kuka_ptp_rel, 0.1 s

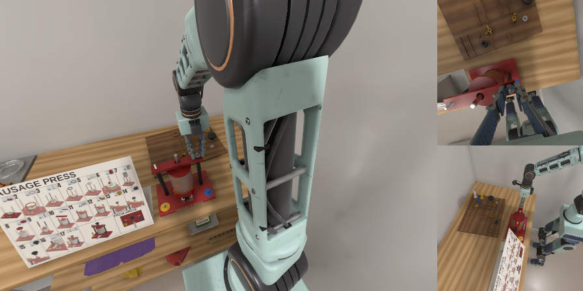R joints -12 11 -9 114 2 56 2, 436 28 239, -1 0 -100, -1 -100 0, 23. Torso joints 429. Base. Camera -4 106 709, 67 -25 -70, -36 -93 0

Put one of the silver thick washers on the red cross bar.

GRIP(33.1)
